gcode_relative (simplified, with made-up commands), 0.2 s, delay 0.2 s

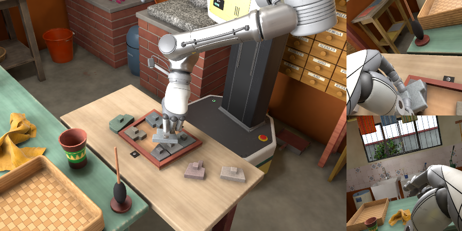R 512 -101 1009, 42 75 -51, 89 -23 39, 104, tips 9 -10 133, 25 112 135, 7 113 135, -11 113 131. L 640 324 750, 10 -7 -99, -58 -81 0, 1, tips 18 -39 122, 19 -65 123, 7 -48 68, -11 -46 60. Camera 1040 878 1365, -47 -62 -63, -81 58 4

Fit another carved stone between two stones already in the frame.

T2 G91 G1 X6.6 Y-6.9 Z0.1 A0.3 B-0.1 C-8.3 S0.0
